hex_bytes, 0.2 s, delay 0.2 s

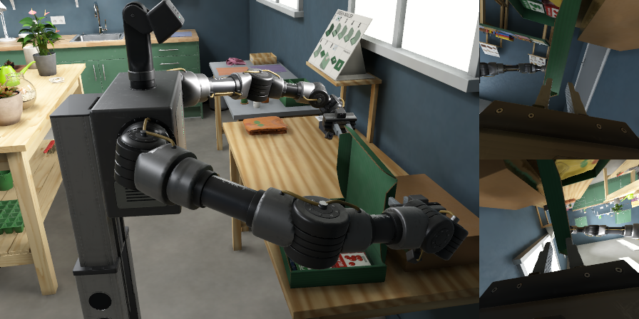R 380 558 971, -7 18 98, -100 -1 -7, 27. L 348 561 1432, 6 18 -98, 100 1 6, 27. Base. Camera 1658, -1 41 91, 100 2 0

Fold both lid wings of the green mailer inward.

7F37EF8567E27FF7FBC197E87F8855800800800C09800800800
